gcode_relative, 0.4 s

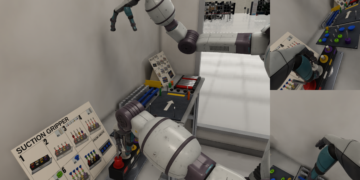R 836 -54 582, 0 0 -100, 100 0 0, 119, tips 21 -14 152, 30 130 154, 6 130 155. L 626 393 115, 0 1 -100, -80 60 0, 21, tips 22 -37 153, 34 -78 155, 8 -78 154. Base. Camera 261 1032 670, 40 -84 -36, -91 -42 -4

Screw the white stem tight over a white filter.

T2 G91 G1 X0.1 Y0.8 Z0.9 A-0.3 B-0.2 C-27.5 S8.9
T2 M100 (thumb) -2.5 28.7 9.6
T2 M100 (index) 2.1 -15.0 4.6
T2 M100 (middle) 0.3 -11.7 4.9
